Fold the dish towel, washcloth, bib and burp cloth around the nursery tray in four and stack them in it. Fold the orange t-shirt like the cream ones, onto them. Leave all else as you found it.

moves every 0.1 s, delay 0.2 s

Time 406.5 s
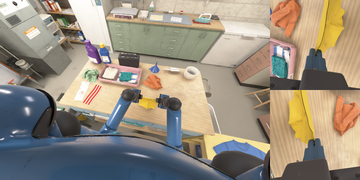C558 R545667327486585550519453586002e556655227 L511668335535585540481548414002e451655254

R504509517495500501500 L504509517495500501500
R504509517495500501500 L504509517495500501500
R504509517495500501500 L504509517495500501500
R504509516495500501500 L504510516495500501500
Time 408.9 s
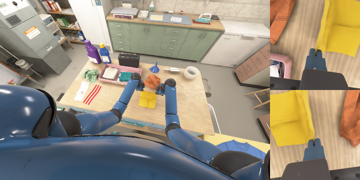C558 R551691354479596520522484596002e558648264 L517691363528596510478516404002e466647286

R500500501
hold
hold
hold
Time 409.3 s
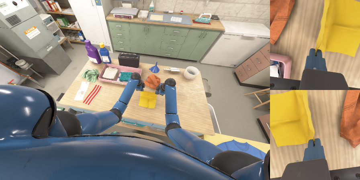C558 R551691355479596519522485597002e558648265 L517691363528596509478515404002e467647286

R500502499502500500500 L500502499502500500500
R500504498503500499500 L500504498503500499500
R500505497504500499500 L499506497504500499500
R499506496505500499500 L499506497505500499500
R498506495505500499500 L499506495505500499500
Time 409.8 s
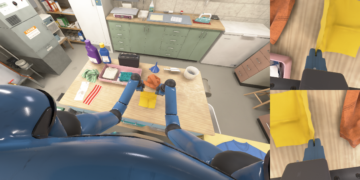C558 R551692354480595522521482596002e558649262 L517692363529595512479519404002e465648284

R498506495506500499500 L499506494506500499500
R499506494506500499500 L499505494506500498500
R498504492506500498500 L498504493506500498500
R498504491507500498500 L498505491507500499500
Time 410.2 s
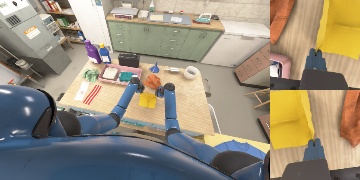C558 R551695352481593530521474594002e557652254 L517695361530593520479527406002e463651277

R498504490507500499500 L498504490507500499500
R497503488507500499500 L497503488507500498500
R497503488508500498500 L497503488508500498500
R497504488508500498500 L497504488508500498500
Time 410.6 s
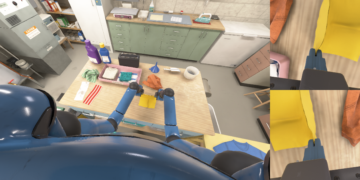C558 R550697348483590540520464591002e556654244 L516697357532590529480537409002e459653268

R497505488507501498500 L497505488507500498500
R498506489507501498500 L498506489507500499500
R498507489507500498500 L498506490508499499500
R498507490507501497500 L498506490508499499500
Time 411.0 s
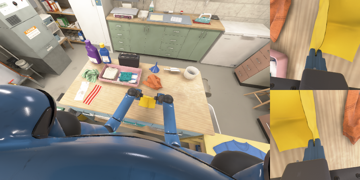C558 R549699343486586550520453586002e556655233 L515699351534585539481547414002e454655259

R498507490507501497500 L498508490508499500500
R497507490507501497500 L498508490508499500500
R497508490507501497500 L498508490507499500500
R497508491507501497500 L497508491507499500500
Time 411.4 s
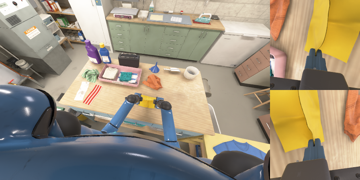C558 R548702338490580559518443580002e556655223 L514703347534580550482557420002e448655250

R498508491506501497500 L498508491506499499500
R498509490505501498500 L498509490506499499500
R498509490505501498500 L498509490506500500500
R498509491505501498500 L498508492505500500500
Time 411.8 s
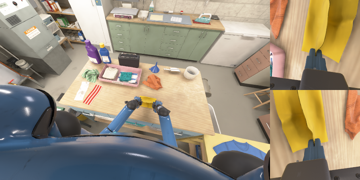C558 R547706334495575566517435574002e557654215 L513706343534574558484565426002e444655245

R498508492504500499500 L498508492504499500500
R499507493504500499500 L498507492504499499500
R498506493503500499500 L498506493503500499500
L499504496
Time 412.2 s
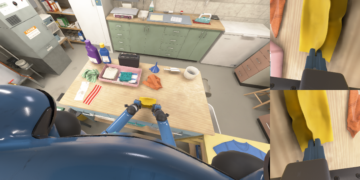C558 R546709331497570571516430569002e558653210 L512710339533569564485571431002e440654242

R500500499
hold
hold
R500500500
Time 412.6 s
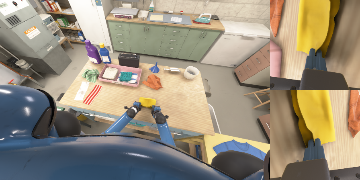C558 R545711329497569573516429568002e559653209 L512712337534568565485572432002e440654241

hold
L500499501
hold
hold
hold
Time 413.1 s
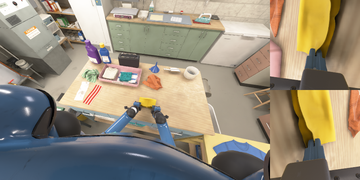C558 R545711329497569573516429568002e559653209 L512711338534568565485572432002e440654241

R501498502500500500512 L500498502500500500512
R501497503500501500520 L500497503500500500520
R501496503 L501496504
R501496503 L501496503
R501495500 L499495499
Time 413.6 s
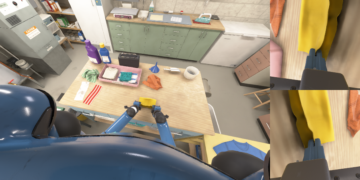C558 R546709330498569573516429568014e559653210 L512710339534568565485572432020e441654242

R500494495 L497494496
R500492491 L496492493
R500491490 L496491491
R500491490 L495491490
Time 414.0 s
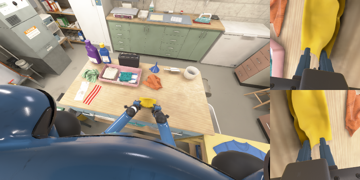C558 R546706328498569573516429568022e559652208 L511707337534568565485572432022e439654240

R500491491 L495491491
R500492492 L496492493
R500494494 L498494495
R500497496 L499497497
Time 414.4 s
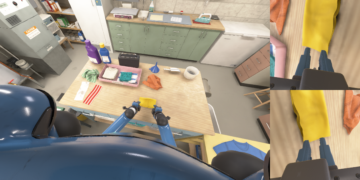C558 R546703324498569573516429568022e560651204 L509703333534568565485572432022e436653237

hold
hold
hold
R506496500499501500503 L500497500498497498503
R513492499498503501505 L500493500496494496506
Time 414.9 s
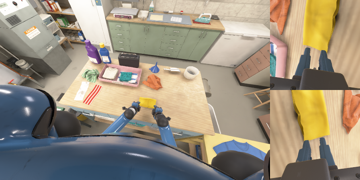C558 R546702323498569573516429568022e560651202 L509703333534568565485572432022e435652236

R516489499497504503500 L501492501494492494500
R518488499496504503509 L501492501493492493509
R520487499495505503500 L501492502492491493500
R520486499495506503504 L502492502491490493505
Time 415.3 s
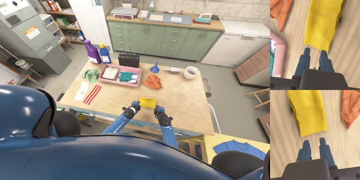C558 R552699323499571570521432570027e557651202 L509700333533570563497568426031e436653237

R520485500495506503500 L502492502491490492500
R519485501495507503504 L502494502491489491504
R517485502495507503500 L504495503490488491500
R515485502494506503500 L504495504490488491505
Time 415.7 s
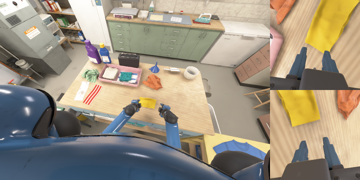C558 R561692322501577564531438573039e553652206 L510697334532575558516556419040e439653239

R513485503495506503500 L504496504490489491500
R510486503496506502504 L505497504490489491504
R509485504496506502500 L506498504490488491500
R509485505496505502500 L506498504490488490505
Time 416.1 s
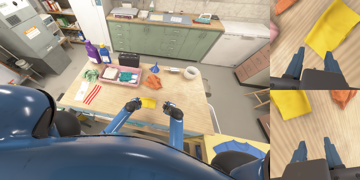C558 R567686324504581558541446573043e553653213 L512695335533578552538540416049e442654243

R508486505497505501500 L506498504490489490500
R507487504497505501500 L506499504490489491504
R507487505497505502500 L507500504491488491500
R507487505497505502504 L508500505491488492506
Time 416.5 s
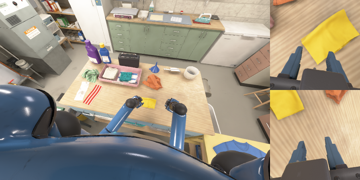C558 R571679325506584553548451573043e554655220 L514694337536581546558519421058e446655247

R506487505497505501500 L509500505492487493500
R505487506497504501505 L510502505493485495507
R504488505497504501500 L514506505495484498500
R504489505497504501500 L517509505497483501507
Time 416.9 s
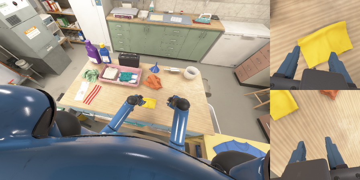C558 R573674328508587549554455571048e555655229 L518695339537583543574502433070e449655251

R504490505497504501500 L518511504497483502500
R503491505497504501500 L519514505497483501506
R502493504498503501503 L518516506498484501500
R501495504499502501500 L515516507498486501504
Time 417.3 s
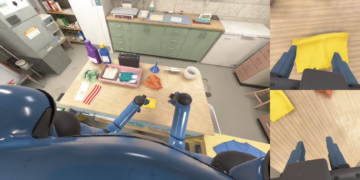C558 R575669330509589544560459569048e557655236 L526699342524585546589499454083e456655259

R501497502 L510516508498487501500
L506516509498489501500
L504517510499494500500
L503516511
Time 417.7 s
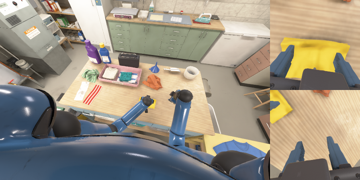C558 R576667331510590543562461568051e557655239 L532708346511587547597500477088e465653265

L502509510
L502502508
L502500508
L502500509
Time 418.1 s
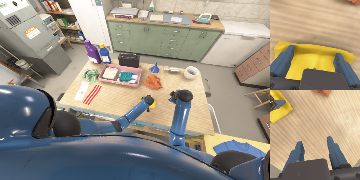C558 R576667331510590543562461568051e557655239 L533712350511587548598500478088e468652269

L502499510
L502499511
L502500512
L503499512
